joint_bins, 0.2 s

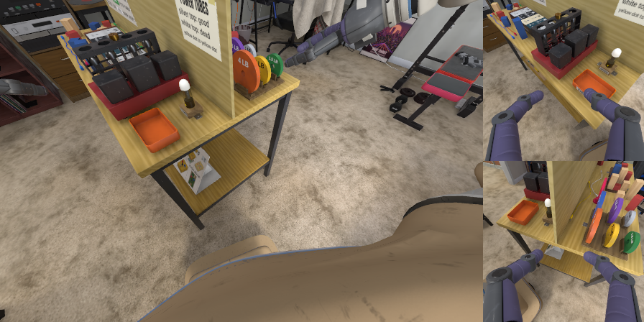R joints 100 72 -51 122 -76 12 -160, 440 -285 230, 60 51 -62, 64 -77 0, 60, tips 0 -38 146, 0 38 147. L joints 119 56 -74 124 -79 -8 -130, 488 252 233, 74 -27 -62, -34 -94 0, 60, tips 0 39 146, 0 -38 146. Torso joints 367. Base. Head -20 56. Camera 102 -26 404, 53 -20 -83, -35 -94 0

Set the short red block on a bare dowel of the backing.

128 128 128 128 128 128 128 121 128 128 128 128 128 128 128 128 128 128 128 128 128 121 128 128 128 128 128 128 128 136 173 114 128 128
